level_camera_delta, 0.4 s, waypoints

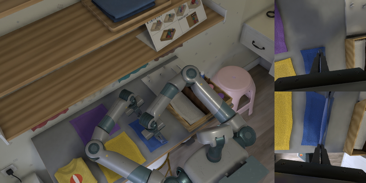R 4 1520 868, 23 96 14, 79 -27 55, 4. L -109 1522 1036, 23 96 16, 79 -27 55, 4. Base. Camera 1588, -7 78 63, 100 8 0

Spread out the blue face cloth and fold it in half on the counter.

R476523485506500493496 L476523484505500492496 B500500500
